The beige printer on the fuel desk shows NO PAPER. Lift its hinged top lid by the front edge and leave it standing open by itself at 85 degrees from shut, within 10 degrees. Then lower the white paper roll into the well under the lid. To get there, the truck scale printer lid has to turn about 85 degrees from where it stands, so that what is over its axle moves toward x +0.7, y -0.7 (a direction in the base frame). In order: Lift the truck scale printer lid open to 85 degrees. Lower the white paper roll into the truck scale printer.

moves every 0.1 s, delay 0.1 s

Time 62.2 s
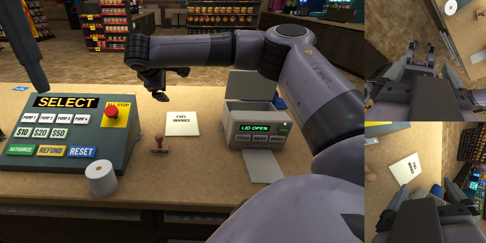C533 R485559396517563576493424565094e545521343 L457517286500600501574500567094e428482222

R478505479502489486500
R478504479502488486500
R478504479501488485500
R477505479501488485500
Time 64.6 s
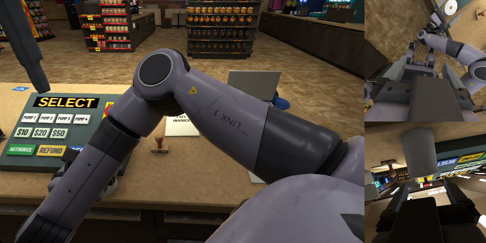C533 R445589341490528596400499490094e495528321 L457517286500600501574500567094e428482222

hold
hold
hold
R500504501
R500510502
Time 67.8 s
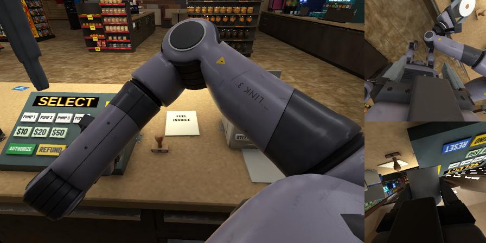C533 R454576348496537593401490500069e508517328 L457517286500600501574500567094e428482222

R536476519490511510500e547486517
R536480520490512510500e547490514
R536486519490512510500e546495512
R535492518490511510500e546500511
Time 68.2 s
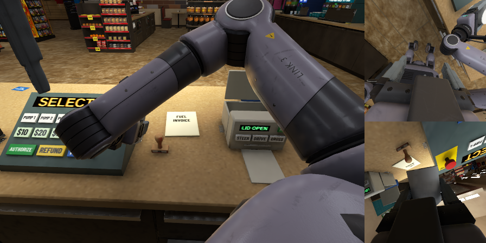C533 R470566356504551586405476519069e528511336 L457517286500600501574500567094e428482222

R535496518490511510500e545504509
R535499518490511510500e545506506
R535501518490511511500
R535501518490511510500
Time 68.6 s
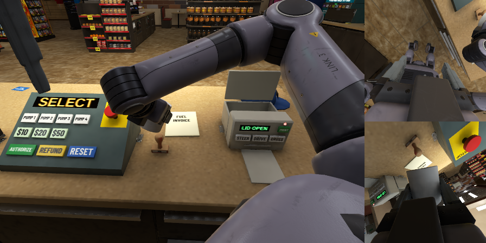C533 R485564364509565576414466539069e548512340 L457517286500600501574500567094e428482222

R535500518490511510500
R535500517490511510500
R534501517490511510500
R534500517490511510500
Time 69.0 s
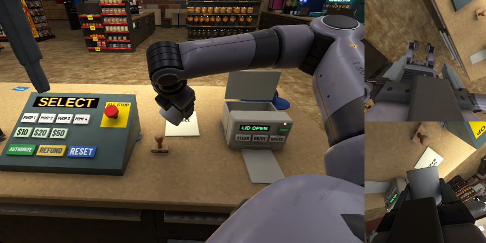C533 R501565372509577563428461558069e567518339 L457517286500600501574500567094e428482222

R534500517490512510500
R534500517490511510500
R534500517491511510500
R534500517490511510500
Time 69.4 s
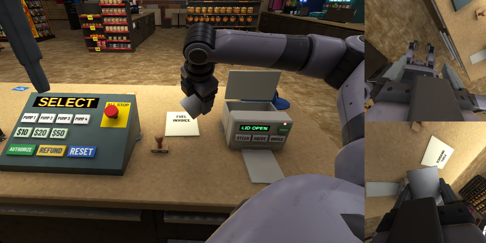C533 R516566379505587549446461574069e582526336 L457517286500600501574500567094e428482222

R534499517490511510500
R533499517490511510500
R533499517490511510500
R533500517490511510500
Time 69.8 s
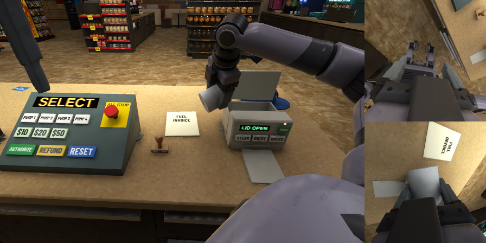C533 R531566387498594535465467588069e591532331 L457517286500600501574500567094e428482222

R533500518491511510500
R534501518491510509500
R534503518491509508500
R534504519492509508500
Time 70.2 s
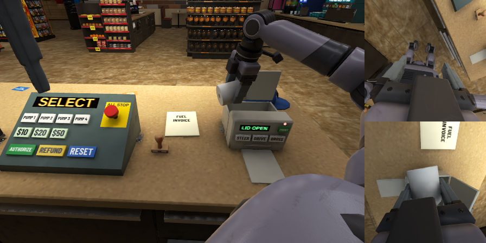C533 R545566394488597521484477596069e595534329 L457517286500600501574500567094e428482222

R535506519493508507500e498495500
R536507520494507506500
R534506519495507506500
R530507516495506505500
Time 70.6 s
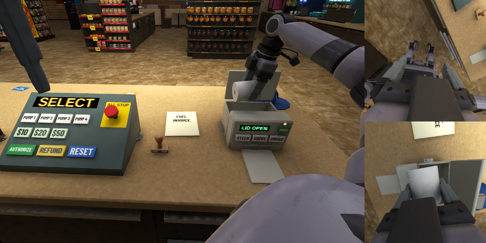C533 R561569403478597512497487599069e594533330 L457517286500600501574500567094e428482222

R522505512496505504500
R515503508497504502500
R508501505499502501500
R503500502
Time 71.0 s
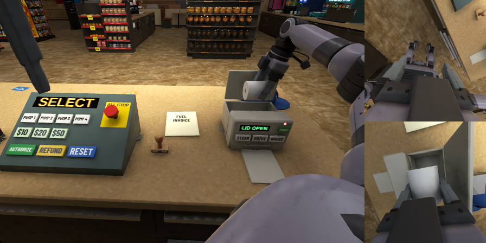C533 R571572408473596507506494600069e588531333 L457517286500600501574500567094e428482222

hold
hold
hold
R500502501
R500506502
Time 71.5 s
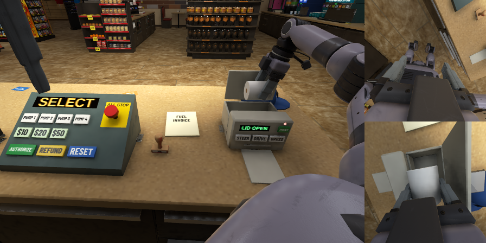C533 R572572409473596508506494600069e588531334 L457517286500600501574500567094e428482222

R499511503499500501500
R499516505
R499521506
R499525506
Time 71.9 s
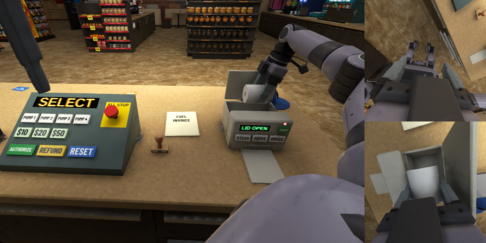C533 R572577410472596507506495600069e585532335 L457517286500600501574500567094e428482222

R499526505
R500525504
R500525503
R500525502
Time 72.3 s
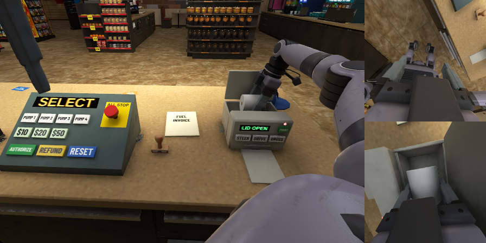C533 R571589413472596507506495600069e583536337 L457517286500600501574500567094e428482222

R500525501
R500524501
R500522501
R500520500
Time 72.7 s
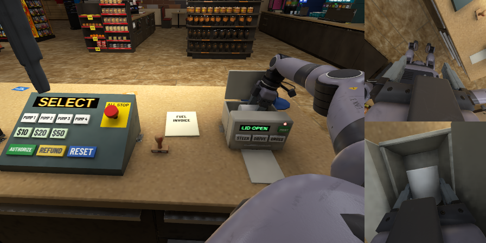C533 R571600413472596507506495600069e581541338 L457517286500600501574500567094e428482222

R500515500
R500511501
R500506501
R500503500
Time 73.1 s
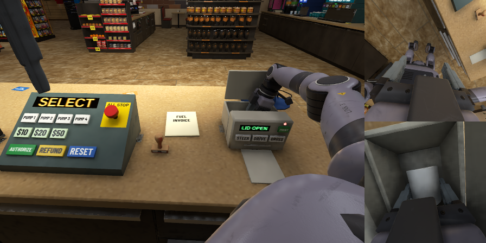C533 R571607414472596507506495600069e578544339 L457517286500600501574500567094e428482222

hold
hold
R500504500499499500510
R500504500499499500507
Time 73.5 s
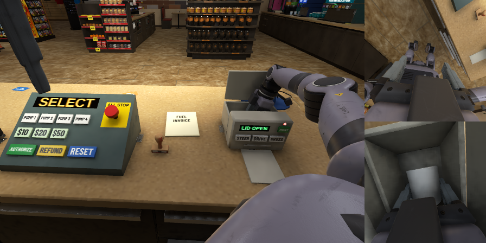C533 R571607414472596507506494600069e578544340 L457517286500600501574500567094e428482222

R500504500500500500500
hold
hold
hold
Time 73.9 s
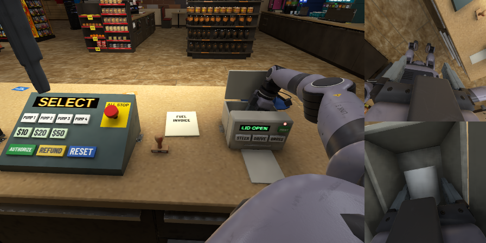C533 R571608414472596507506495600079e578545339 L457517286500600501574500567094e428482222

R499498500
R500496500
R501490499
R501483499
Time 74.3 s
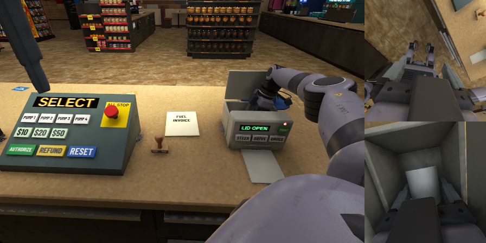C533 R571607414472596507506495600076e578544339 L457517286500600501574500567094e428482222

R500476499e506486497 Le500500500
R499470498
R500465498
R501461497
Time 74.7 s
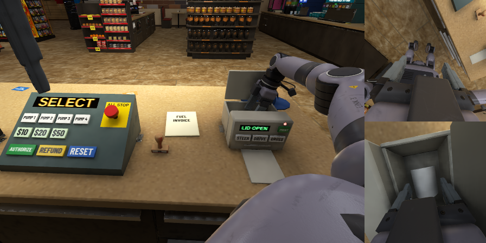C533 R571596413472596507506495600076e581539338 L457517286500600501574500567094e428482222

R500459495
R500458491
R500458484
R499460476
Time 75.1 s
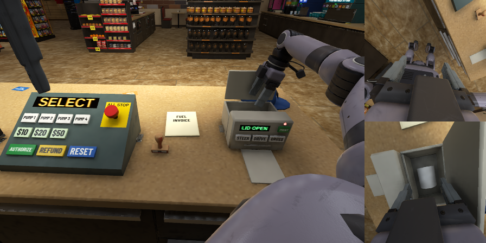C533 R571578410472596507506495600076e585533335 L457517286500600501574500567094e428482222

R499464471
R499471470
R499479474500500500500
R499487481
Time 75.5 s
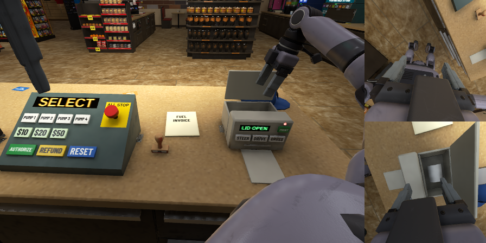C533 R571563398472596507506494600076e596535328 L457517286500600501574500567094e428482222

R499493489
hold
hold
hold
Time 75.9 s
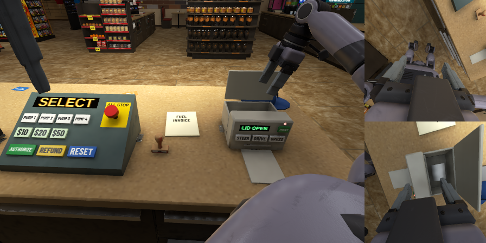C533 R571561394472596507506494600076e599537326 L457517286500600501574500567094e428482222

hold
hold
R499500500
hold
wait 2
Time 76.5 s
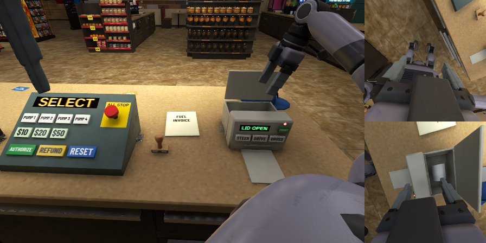C533 R570561394472596507506494600076e599537326 L457517286500600501574500567094e428482222

hold
hold
hold
hold
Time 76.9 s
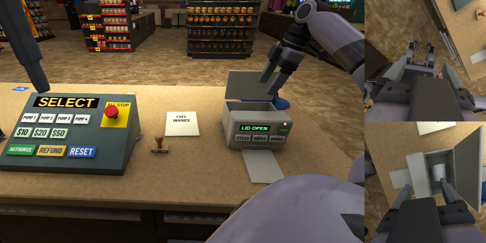C533 R570561394472596507506494600076e599537326 L457517286500600501574500567094e428482222

hold
hold
hold
hold
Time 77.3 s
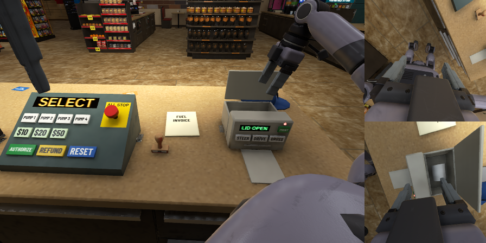C533 R570561394472596507506494600076e599537326 L457517286500600501574500567094e428482222

done
